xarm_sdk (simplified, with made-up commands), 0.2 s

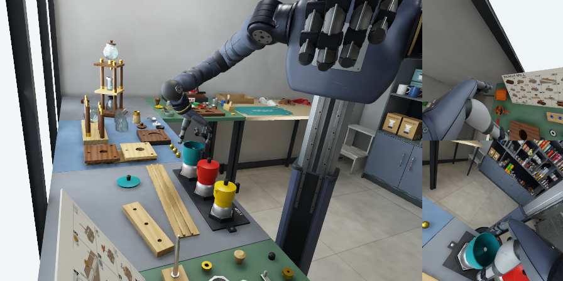R 90 -436 159, 0 0 -100, -81 59 0, 94, tips 15 -8 124, 24 102 126, 6 102 126, -10 40 66, -21 40 59. L 630 39 536, 0 0 -100, -100 0 0, 96, tips 15 12 123, 21 -106 124, 4 -106 125, -13 -107 122, -28 -104 102. Base. Camera 949 86 538, -83 -43 -35, -50 86 11
right.set_servo_cartesian([90.0, -436.4, 158.7, -179.9, 0.0, -126.3])
right.set_gripper_position(835)
right.move_thumb(14.9, -7.7, 124.0)
right.move_index(23.7, 101.6, 125.7)
right.move_middle(6.5, 101.5, 125.6)
right.move_ring(-9.8, 40.1, 66.1)
right.move_little(-21.2, 39.5, 59.0)
left.set_servo_cartesian([630.4, 38.6, 536.1, 179.9, 0.1, -89.9])
left.set_gripper_position(850)
left.move_thumb(15.1, 12.0, 123.1)
left.move_index(21.1, -105.7, 124.2)
left.move_middle(4.0, -106.2, 125.3)
left.move_ring(-12.5, -106.9, 121.5)
left.move_little(-28.1, -104.4, 102.2)
base.move(0.0, 0.0, 0.0)

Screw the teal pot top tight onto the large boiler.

right.set_servo_cartesian([91.2, -435.6, 159.6, -179.9, 0.0, -100.3])
right.set_gripper_position(832)
right.move_thumb(15.0, -8.5, 124.6)
right.move_index(23.6, 101.5, 125.6)
right.move_middle(6.4, 102.1, 125.5)
right.move_ring(-9.9, 40.1, 65.6)
right.move_little(-20.9, 39.5, 59.1)
left.set_servo_cartesian([630.2, 39.4, 536.2, 179.9, 0.0, -89.9])
base.move(0.1, -0.1, 0.0)
